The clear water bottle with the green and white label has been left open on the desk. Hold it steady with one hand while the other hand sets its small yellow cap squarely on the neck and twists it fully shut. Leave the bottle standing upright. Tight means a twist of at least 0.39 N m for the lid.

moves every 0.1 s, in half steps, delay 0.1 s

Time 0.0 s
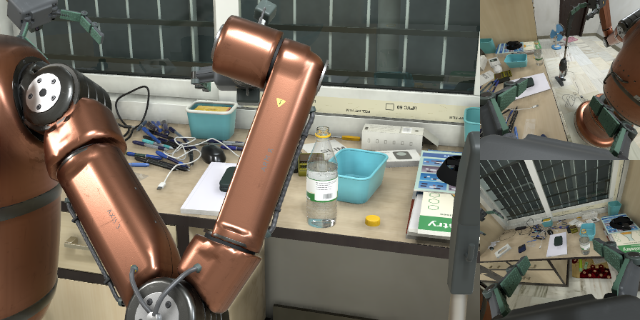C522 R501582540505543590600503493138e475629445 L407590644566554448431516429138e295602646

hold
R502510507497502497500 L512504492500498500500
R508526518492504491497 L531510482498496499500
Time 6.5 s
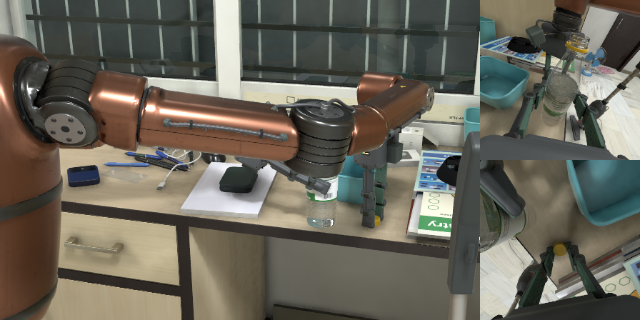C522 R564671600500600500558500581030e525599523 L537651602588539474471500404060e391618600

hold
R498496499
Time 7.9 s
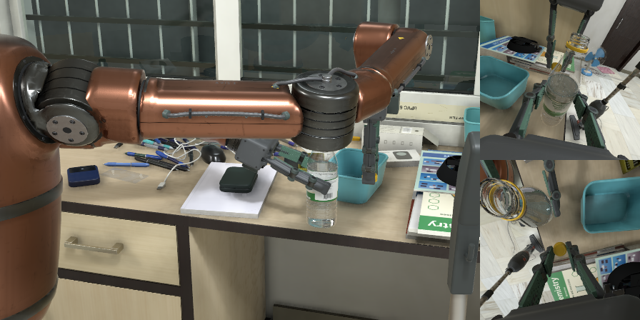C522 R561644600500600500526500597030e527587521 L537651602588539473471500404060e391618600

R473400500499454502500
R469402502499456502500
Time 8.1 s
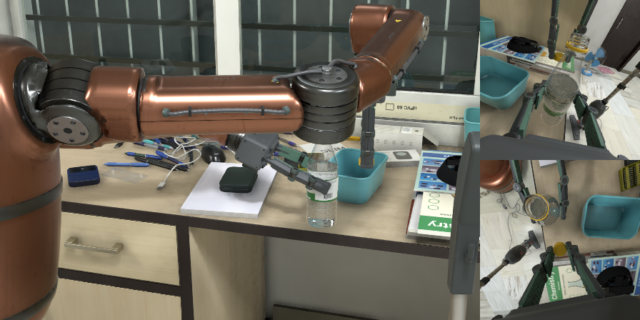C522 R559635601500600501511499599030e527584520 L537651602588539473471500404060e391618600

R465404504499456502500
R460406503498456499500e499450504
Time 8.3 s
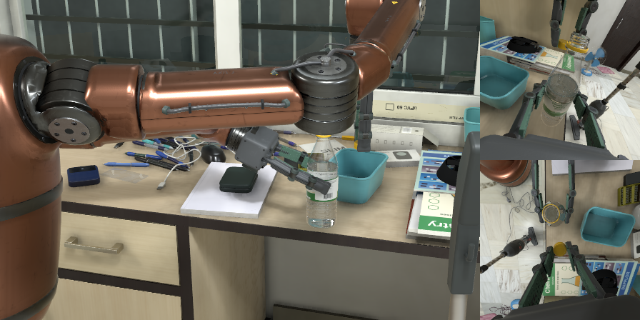C522 R556626601500600500497500600030e527580521 L537651602588539473471500404060e391618600

R452408503500454500500e497444497
R444416504500454500500e498440496
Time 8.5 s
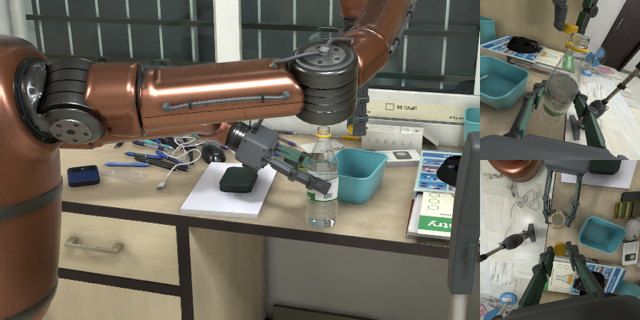C522 R553618601501600500483500599030e527576521 L537651602588539473471500404060e391619600

R435428504499456502500e493446496
R432460504499460502500
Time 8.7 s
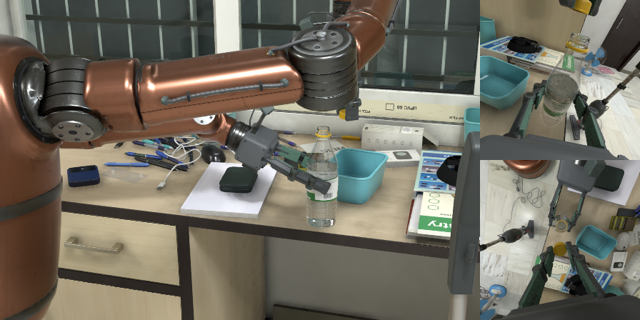C522 R547610602501600500469500595030e527571521 L537651602588539473471500404060e391619600

R438492504499466502500 L499498502
R455518503500472503500
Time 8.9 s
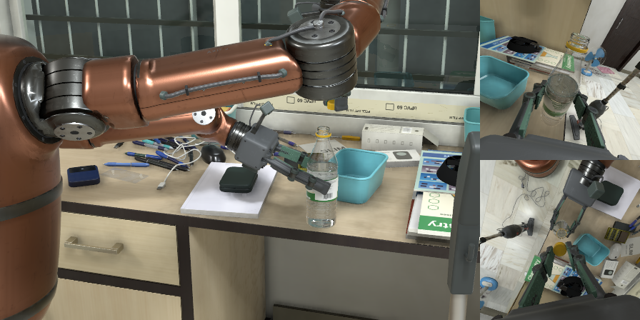C522 R541607602501600500457501590030e526566521 L537651602588539473471500404060e391619600

R476526500502480501500
R490520499
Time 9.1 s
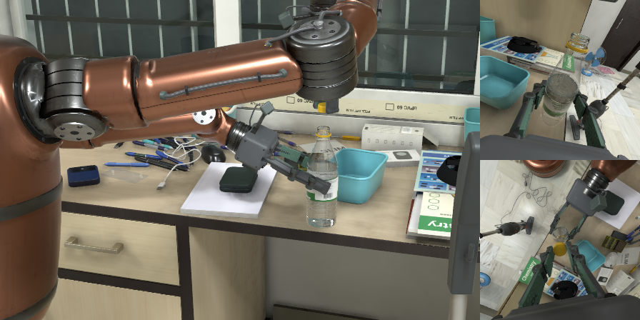C522 R538609602500600500450501587030e526566520 L537651602588539473471500404060e391619600

R496508499500496500500
R497500500
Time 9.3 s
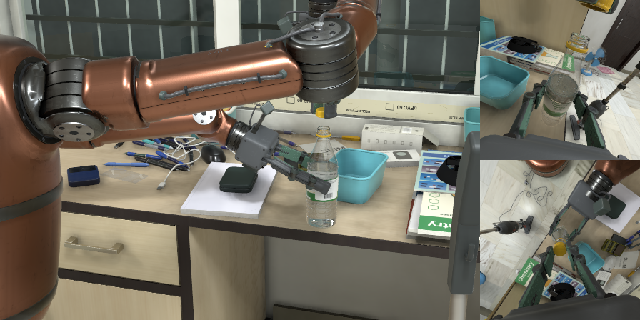C522 R537611602500600500447500585030e526567519 L537651602588539473471500404060e391618600

hold
hold
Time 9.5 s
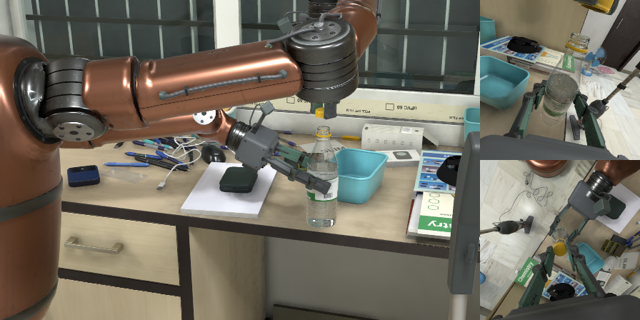C522 R537611602500600500447500585030e527567519 L537651602588539473471500404060e391618600

R500512500
R502526501
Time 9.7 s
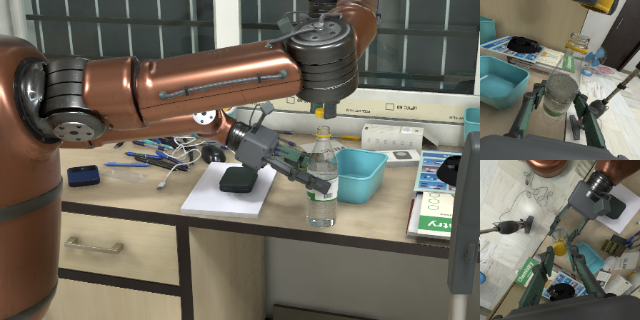C522 R537611602500600500447500585030e527567519 L537651602588539473471500404060e391618600

R502536501
R500534500
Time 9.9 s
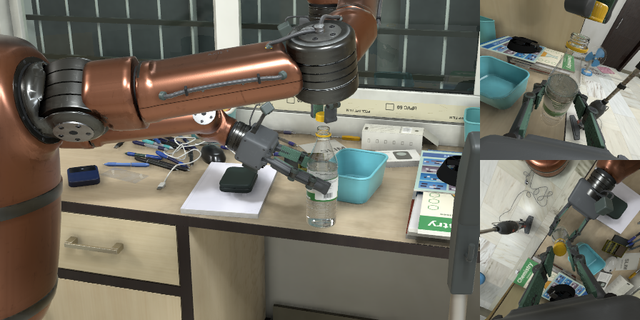C522 R537614602500600499447500585030e527568519 L537651602588539473471500404060e391618600

R497528500
R497522500
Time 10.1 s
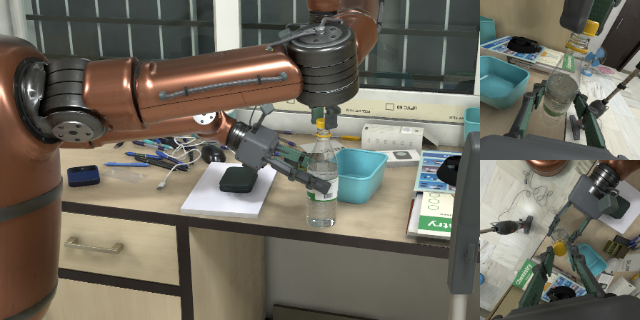C522 R537617602500600499447501585030e527568519 L537651602588539473471500404060e391619600

hold
R498504499
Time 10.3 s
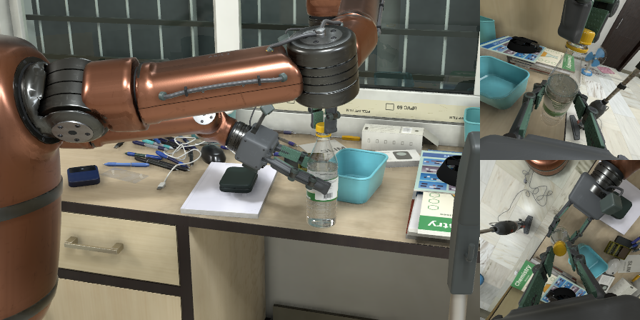C522 R537619603500600500447500585030e527569518 L537651602588539473471500404060e391619600

hold
hold
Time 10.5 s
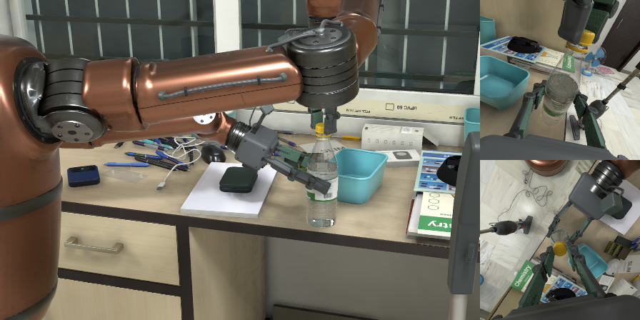C522 R537619603500600500447500585030e527569518 L537651602588539473471500404060e391618600

R500502500501528498500
R500502500501560498500
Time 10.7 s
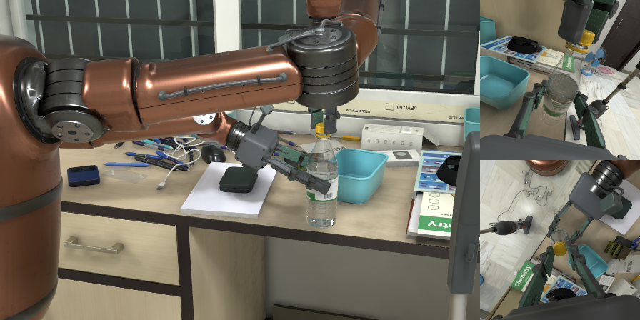C522 R537619603500600500448500585030e527569518 L537651602588539474471500404060e391619600

R500502500500596500500
R500502500500616500500
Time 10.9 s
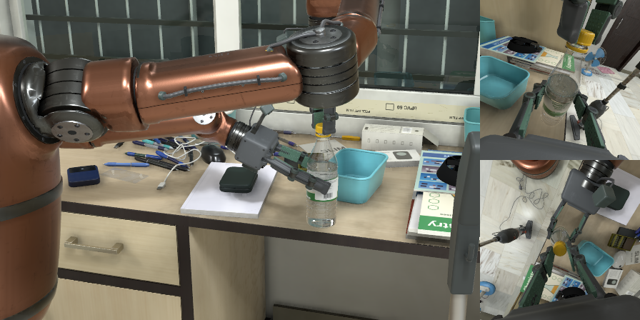C522 R537619602500600500467500594030e527569518 L537651602588539473471500404060e391618600

R500502500501626498500
R498502499501630498500
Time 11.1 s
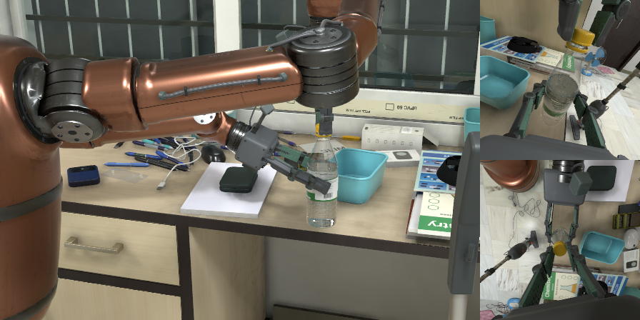C522 R537619603499600499503501600030e527569518 L537651602588539473471500404060e391618600

R498502499501630498500
R499502502501630498500
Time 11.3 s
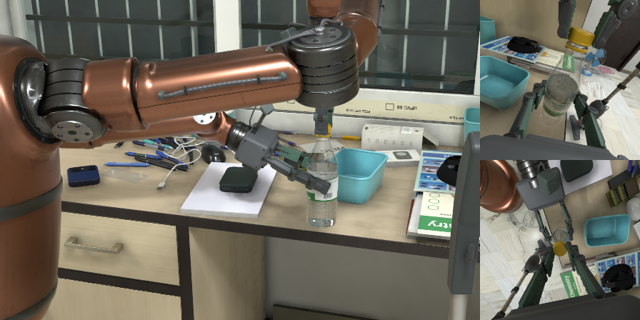C522 R537619602499600500542501591030e527569518 L537651602588539473471500404060e391618600

R499502502501630498500
R499502502500632497500
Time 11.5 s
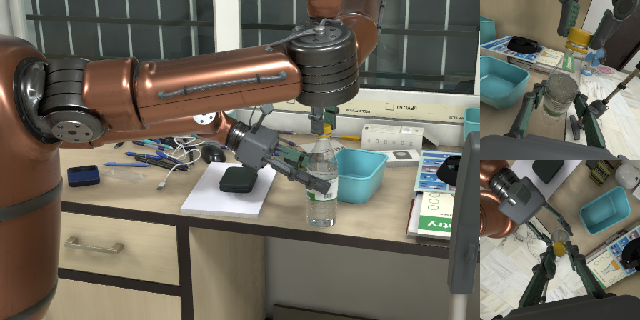C522 R537619602499600500574501567030e527569518 L537651602588539473471500404060e391619600

R500502500501632498500 L498496499
R500502500501632498500
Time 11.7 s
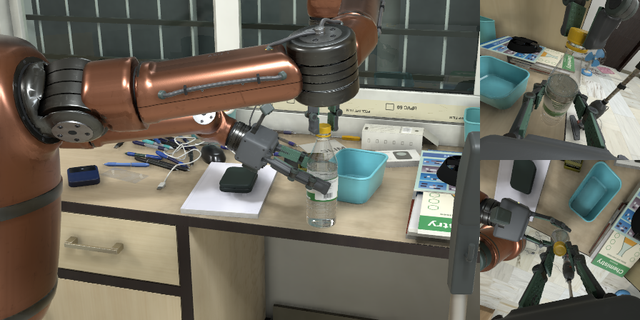C522 R537619602499600500595501532030e527568518 L537651602588539473471500404060e391619600

R500502500500630497500
R499502502500630497500
